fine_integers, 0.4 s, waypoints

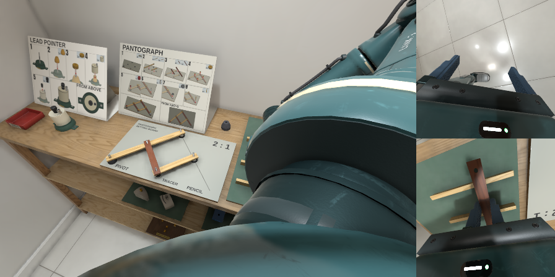R 199 -447 893, -1 0 -100, 94 35 -1, 21. L 200 254 547, -31 47 -82, 92 -6 -39, 110. Base. Head -48 46. Camera 83 -60 1426, 46 -52 -72, -75 -66 0
19904,-44712,89308,-17896,-25757,69,2082,20021,25418,54718,-19386,-16418,-967,11000,0,0,0,-8459,8103

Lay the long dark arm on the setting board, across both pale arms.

21887,-44840,94387,-21731,-22642,54,0,20027,25438,54714,-19388,-16422,-969,11000,-9,0,-1,-8420,8096
